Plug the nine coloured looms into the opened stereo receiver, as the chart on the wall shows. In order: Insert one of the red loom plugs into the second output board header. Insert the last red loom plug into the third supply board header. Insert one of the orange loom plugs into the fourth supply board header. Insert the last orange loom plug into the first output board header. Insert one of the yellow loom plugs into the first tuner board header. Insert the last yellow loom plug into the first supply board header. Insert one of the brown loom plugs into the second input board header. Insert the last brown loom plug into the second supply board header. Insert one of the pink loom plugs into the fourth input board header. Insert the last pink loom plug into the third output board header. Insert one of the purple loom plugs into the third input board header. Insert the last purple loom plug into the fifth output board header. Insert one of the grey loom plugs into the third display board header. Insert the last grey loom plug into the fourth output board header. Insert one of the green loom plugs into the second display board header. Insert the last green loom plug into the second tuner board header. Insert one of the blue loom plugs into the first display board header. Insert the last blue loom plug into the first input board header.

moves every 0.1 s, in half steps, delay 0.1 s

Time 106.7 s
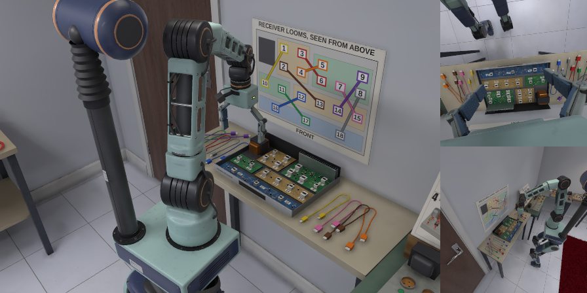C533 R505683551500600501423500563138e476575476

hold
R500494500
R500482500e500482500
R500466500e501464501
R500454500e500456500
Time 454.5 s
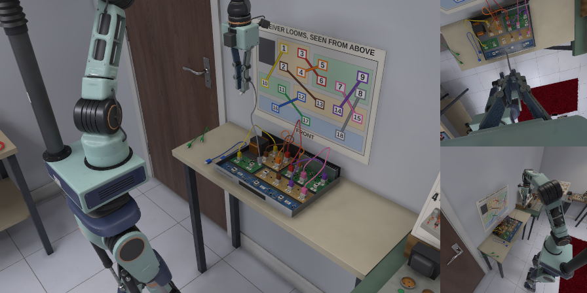C533 R506632543500600500567500425012e421563561

hold
hold
hold
hold
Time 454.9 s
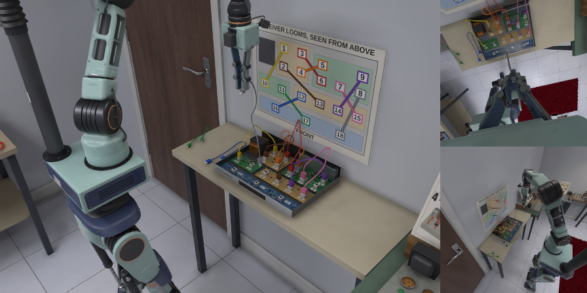C533 R506632543500600500567500425012e421563561

hold
hold
hold
hold
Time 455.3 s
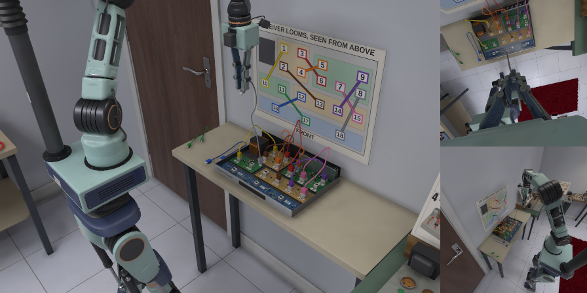C533 R506632543500600500567500425012e421563561

hold
hold
hold
hold
hold
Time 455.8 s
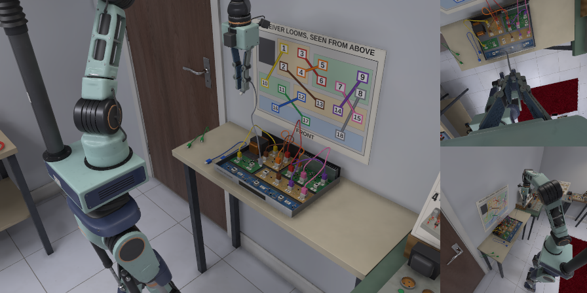C533 R506632543500600500567500425012e421563561

R498530499
R500564497
R501592496e511516523
R500604497e516520526
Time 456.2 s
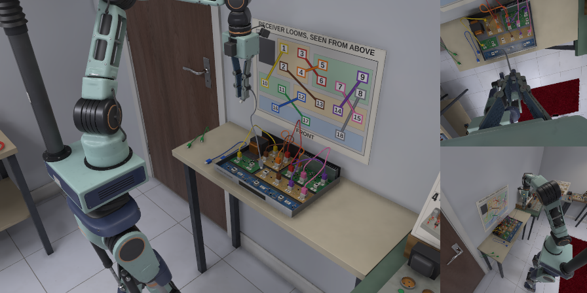C533 R506639543500600500567500425012e421564562

R498606499e517520525
R501604498501500496500
R514604495507498490500
R525598489515500483500
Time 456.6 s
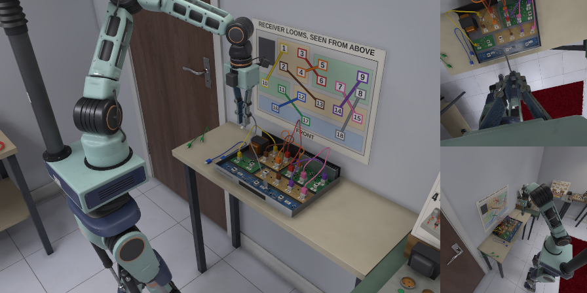C533 R506665542501600501567500426012e426569567

R536584484520500475500
R542568483524500470500
R545564483525500469500e546492444
R546562481525500469500e556500444
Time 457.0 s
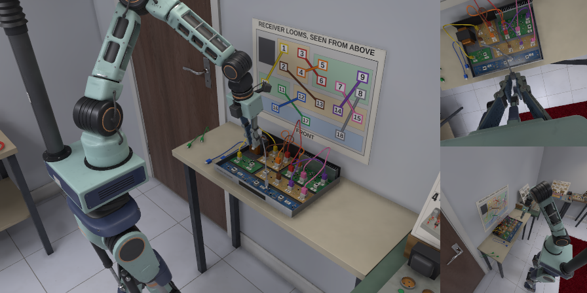C533 R514683539517597517567501426012e434568561

R545564483525500469500e568512443
R543564482527500470500e578526448
R544564480527500470500
R546566481525500469500
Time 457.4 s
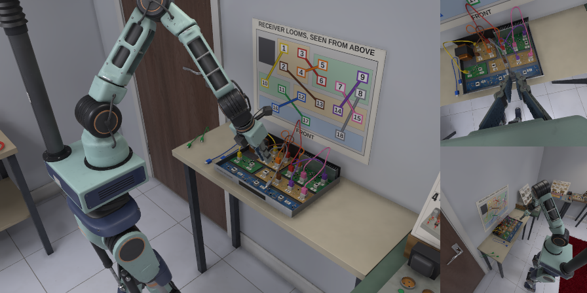C533 R524698536537586534567501426012e449572550

R542572483522502474500
R534580488519502477500
R523582492512500484500
R511576495
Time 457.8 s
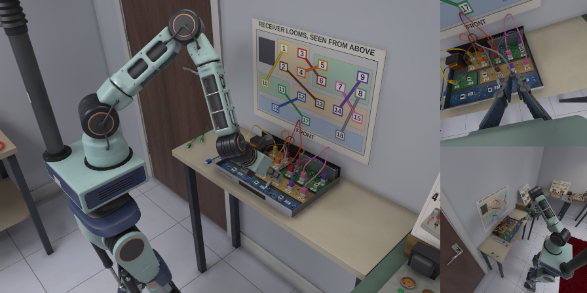C533 R532714532551573546567501425012e470588542

R503560500502500497500
R502544501
R502524501
hold
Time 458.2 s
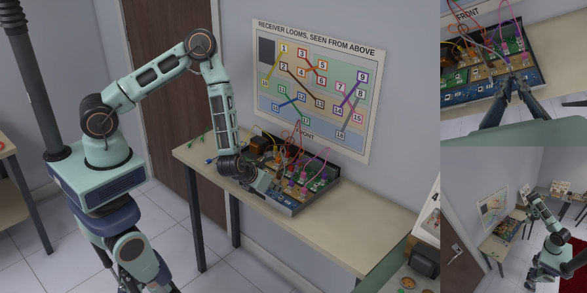C533 R532727532553571547567500426012e478601540

R499500502
hold
R500500500
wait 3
R501506498
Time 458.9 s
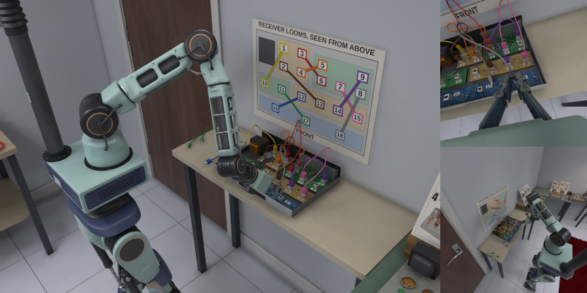C533 R532727532553571547567500426012e479602540

R503512500
R503514500
R503514500
R503510500
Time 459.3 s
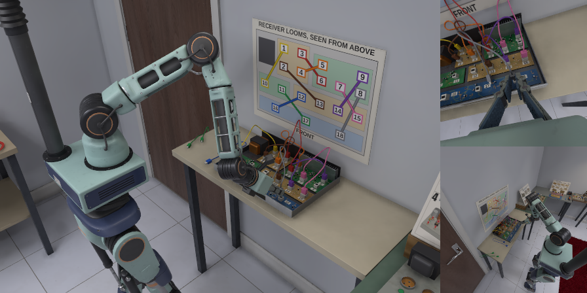C533 R533729532553571547567500426012e480604540

R502508501
R500508503
R500510503
R500512500
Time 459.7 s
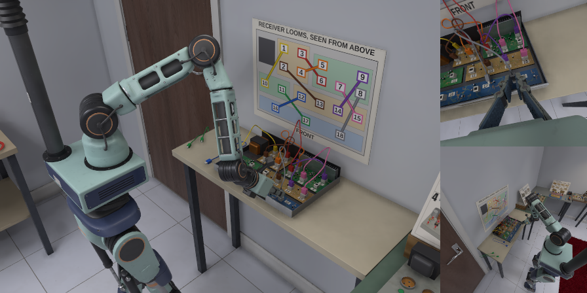C533 R533731532553570547567500426012e481606540

R499514502
R499512502499500502500
hold
hold
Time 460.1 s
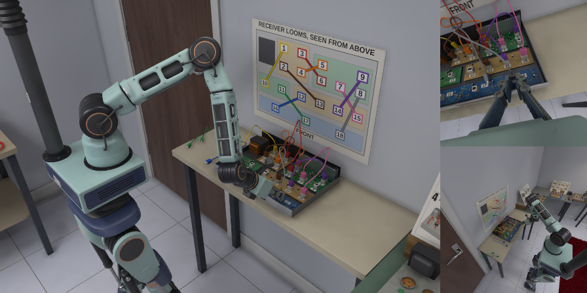C533 R533732532553570547567500425012e481607540

R499514502
R499518502
R500522503
R500524503
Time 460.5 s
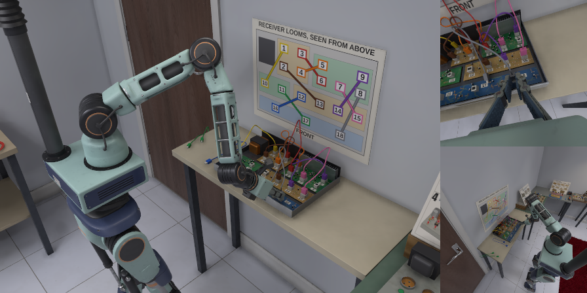C533 R533733532554570547567499425012e482608540

hold
R500518503
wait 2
R500508503
R500500503498500503510
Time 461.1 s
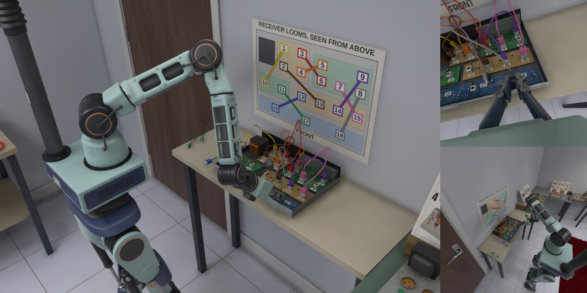C533 R533733532554569548567499425012e482609539

R500500503498500503508
hold
hold
R498496496
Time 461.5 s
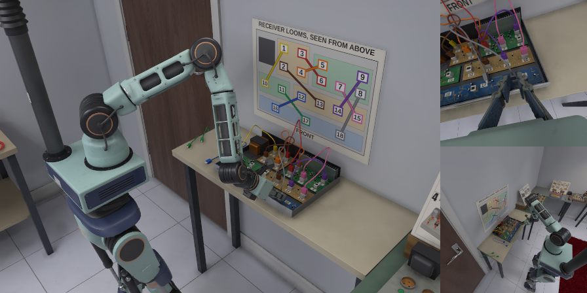C533 R533733533553571547567500425020e481608540

R487480488
R475460477
R465440467
R459430465
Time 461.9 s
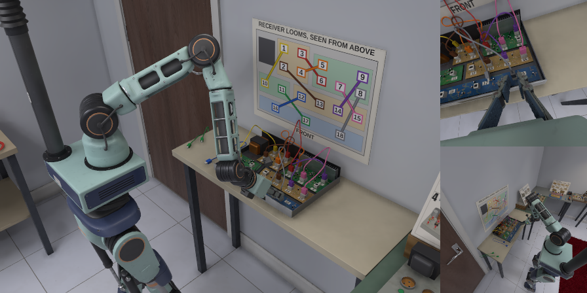C533 R531729530553571546566499425020e480604539

R461422465
R467422471
R480430480e463446493
R491444491e469462502
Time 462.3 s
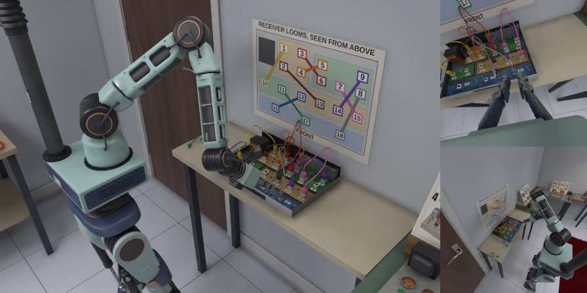C533 R522713523553571546566499425020e472589536

R500466500e478476499
R500484500e490488497
R500494500
hold
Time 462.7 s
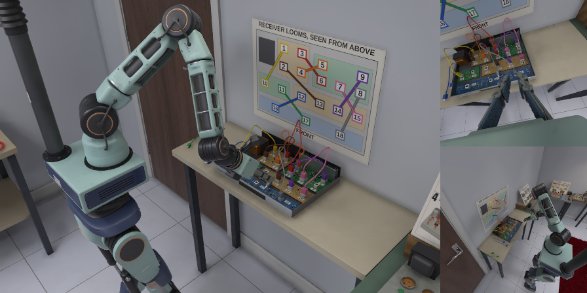C533 R521704521553571547566500425020e467583536

hold
hold
B500502500
B502507500
B505515500
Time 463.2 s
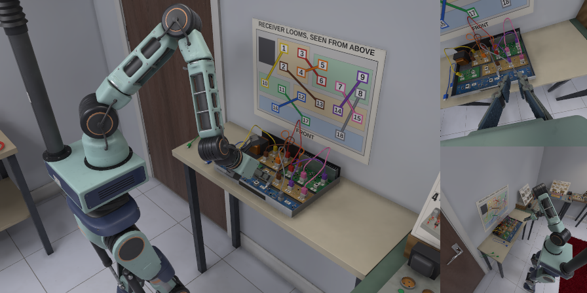C533 R521704522553571547567500425020e467583536

B507522500
B509528500
B509531500
B509532500
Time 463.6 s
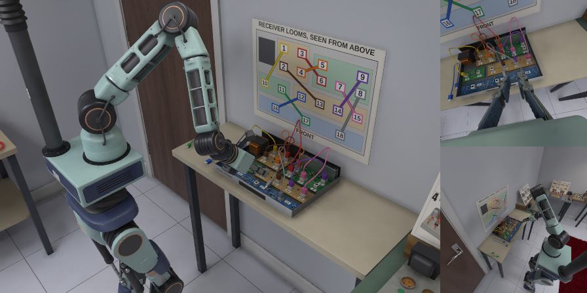C533 R518704530553571547567500425020e463583544

B509529500
B508526500
B506520500
B504513499
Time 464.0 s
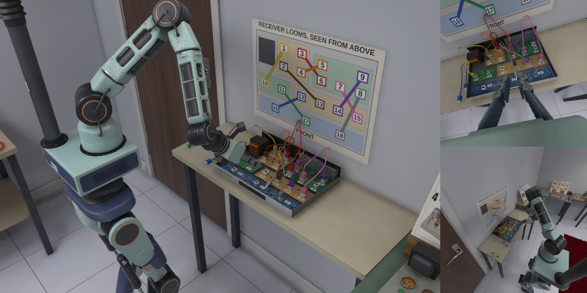C533 R512704542553571547567500425020e458583557

hold
hold
hold
hold
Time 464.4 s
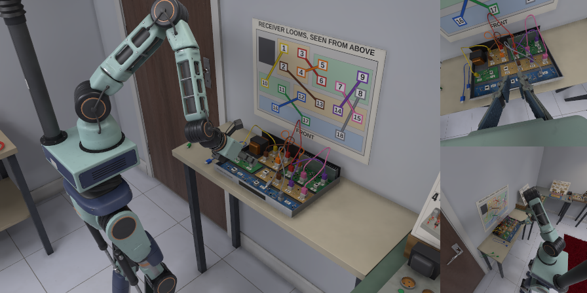C533 R511704545553571547566500425020e456583560

hold
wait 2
R503500500
R509502501502498504500e507510507
R518506503503498510500e513520517
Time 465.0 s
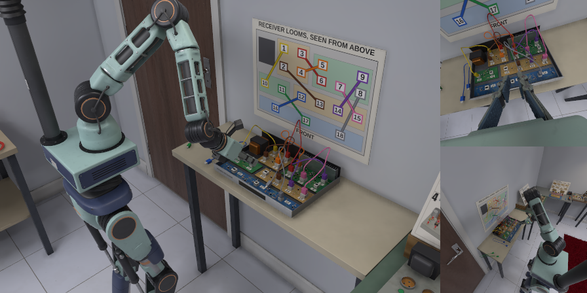C533 R511704545553571547566500425020e457583560

R525510506502496514500e517528525
R531514508501494518500e520536530
R533516509500494524500e522546538
R533520512496494529500e522556545
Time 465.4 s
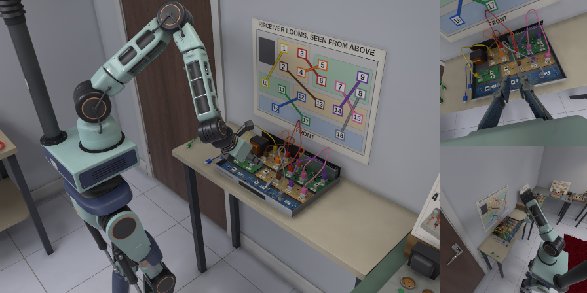C533 R516706546543575550569508428020e460589564

R529522514491494536500e521562550
R525524513485494541500e518568553
R522524514477496542500e513572557
R518524513469498539500e507572559
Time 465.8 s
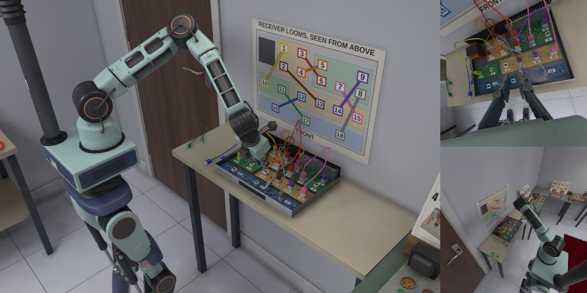C533 R522711549519587546568522430020e465602575

R515520513463502537500e502572556
R512516511458504534500e497570552
R509512511457504528500e493564547
R509506511459504519500e489554542
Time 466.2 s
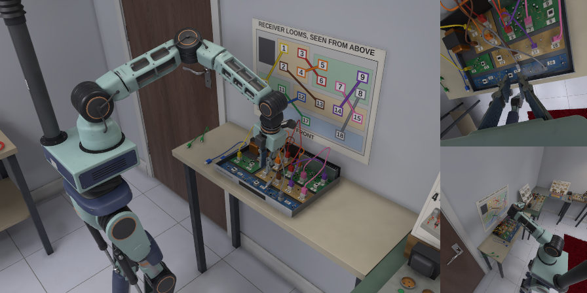C533 R525715552491598520561521424020e466618587

R510504510461504513500e490548535
R507502507469502509500e491542526
R505500506476502505500e491526519
R504500505486502502500e495514511
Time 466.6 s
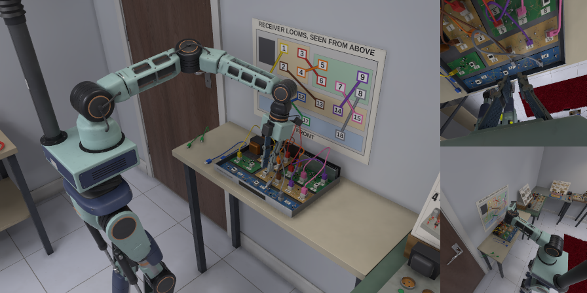C533 R527716554479598492558506418020e464629594

hold
hold
hold
hold
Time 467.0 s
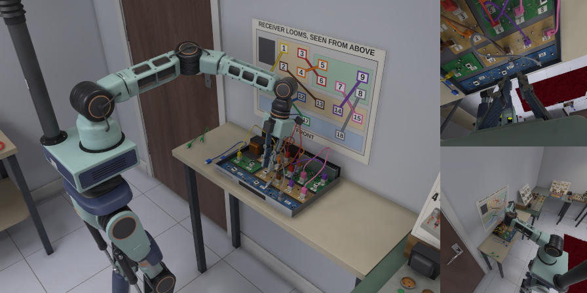C533 R527716554478597486557501418020e463631595

R500500500500500500504
hold
hold
hold
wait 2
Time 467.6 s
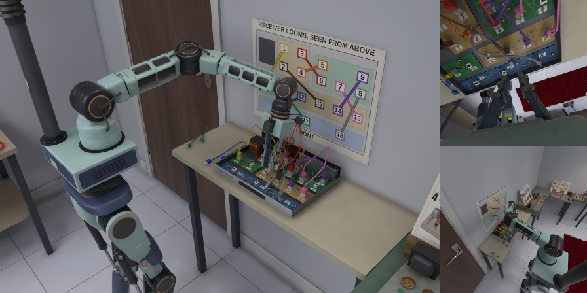C533 R527716554478597486557501418024e463631595

hold
R500518503497492500500
R501538506492484501500
R501552508489482502500
R504554508492484501500
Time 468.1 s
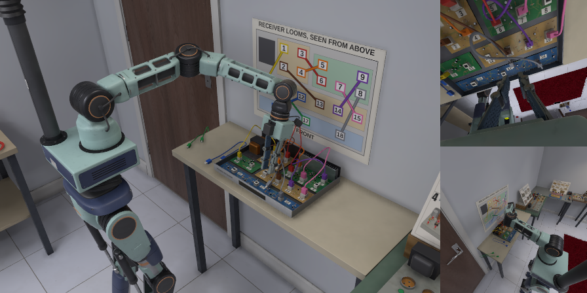C533 R527720555479596482562499421024e463634596

R502550504494490501500
R500536500
R499518502
hold
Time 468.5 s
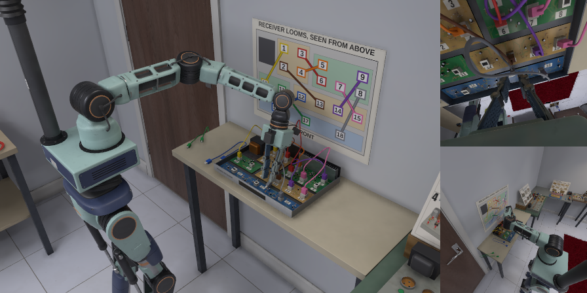C533 R528730556479595476567496426024e462640598

hold
hold
hold
R501480498
R501458498
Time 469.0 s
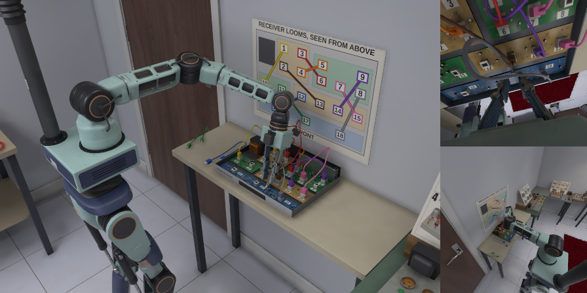C533 R528731556480595477567496426024e462641598

R500446500
R499446502
R500458500
R500470500500500500500
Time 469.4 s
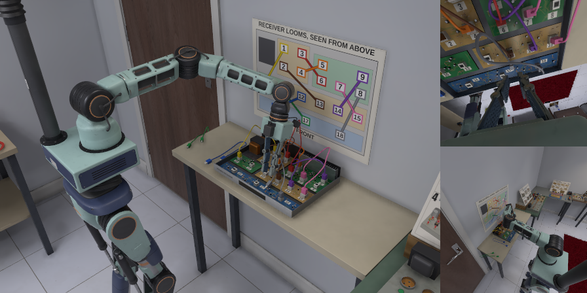C533 R528721556480595477567496426024e461635599

R500486500
hold
R500500500
hold
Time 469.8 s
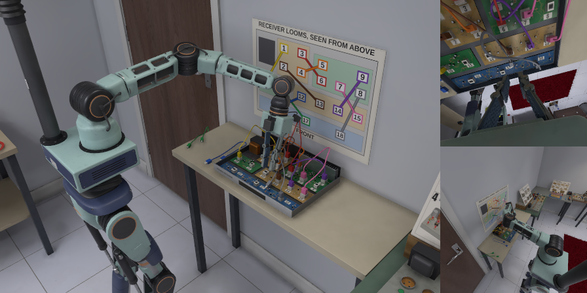C533 R528716556480595477567496426024e461632599

hold
hold
R500522500502502501500e505520496
R500544497502504504500
R501554496
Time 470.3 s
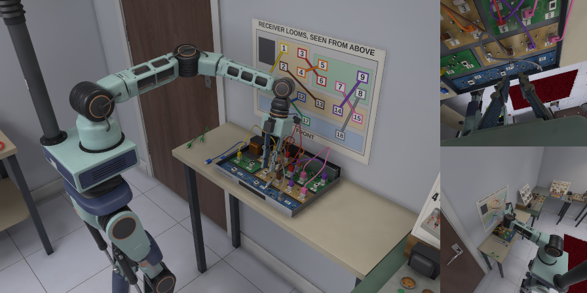C533 R528718556479595477567497426024e461634598

R500552497500502503500
R498542499
R500532500
R500516500
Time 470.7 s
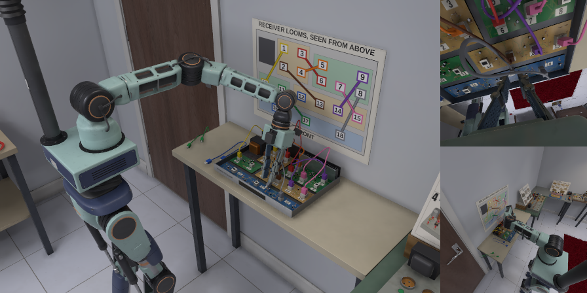C533 R528729555476595478566499425024e464641596

hold
R500500500
hold
hold
R502502501495500506500
